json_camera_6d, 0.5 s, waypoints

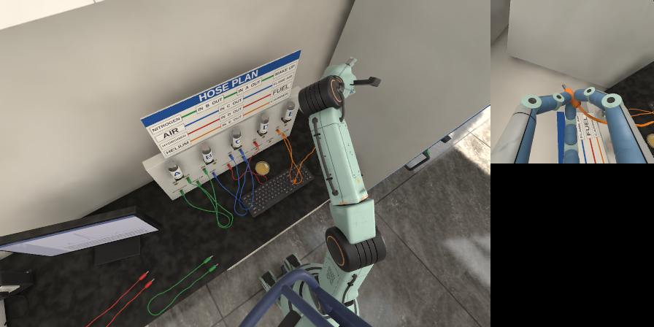R 300 -266 666, 53 -48 70, -27 68 68, 9, tips 0 -10 142, 13 4 144, -12 4 144. Base. Camera 1216, 1 -46 -89
{"arm": {"position": [0.300, -0.266, 0.666], "rotation": [0.802, 0.551, -0.232, -0.271, 0.682, 0.680], "gripper": 0.009, "thumb": [0.000, -0.010, 0.142], "index": [0.013, 0.004, 0.144], "middle": [-0.012, 0.004, 0.144]}, "base": [0.000, 0.000, 0.000]}

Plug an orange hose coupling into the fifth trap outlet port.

{"arm": {"position": [0.300, -0.266, 0.666], "rotation": [0.802, 0.551, -0.232, -0.272, 0.682, 0.679], "gripper": 0.000, "thumb": [0.000, -0.009, 0.142], "index": [0.000, 0.002, 0.138], "middle": [-0.001, 0.002, 0.138]}, "base": [0.000, 0.000, 0.000]}
